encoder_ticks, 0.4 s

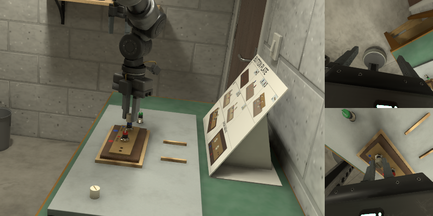R joints 50 75 -85 108 -60 -19 101, 328 -496 89, 0 0 -100, 29 -96 0, 20. L joints 63 -14 5 30 -73 -101 83, 651 54 220, 0 0 -100, 0 -100 0, 110. Torso joints 945. Base. Camera -313 -1330 498, 64 69 -34, 76 -64 11
2617,2906,1076,3282,1367,1827,3194,20,2765,1891,2108,2389,1215,894,2991,110,945,0,0,2048

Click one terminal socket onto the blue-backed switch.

2604,2895,1072,3257,1387,1829,3176,0,2768,1892,2092,2383,1238,908,2975,110,944,0,0,2048
